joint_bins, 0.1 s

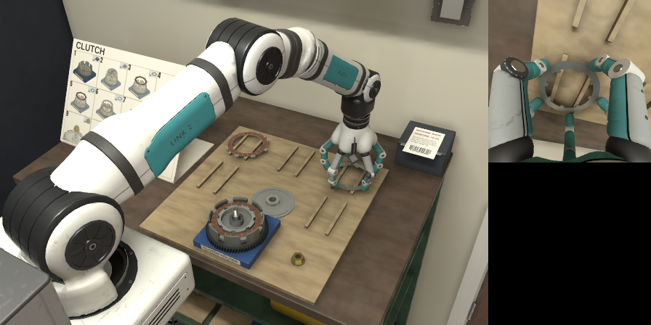R joints 13 68 58 1 53 -68, 741 -149 37, 1 1 -100, 57 82 1, 104, tips 0 -60 146, 57 -18 147, 35 48 147, -35 48 147, -57 -18 147. Torso joints 786. Base. Camera -191 -444 845, 65 43 -63, 51 -86 -5

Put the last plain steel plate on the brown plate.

128 129 127 128 128 128 168 128 128 128 128 128 128 128 128 128 128 128 128 128 128 128 128 128 128 128
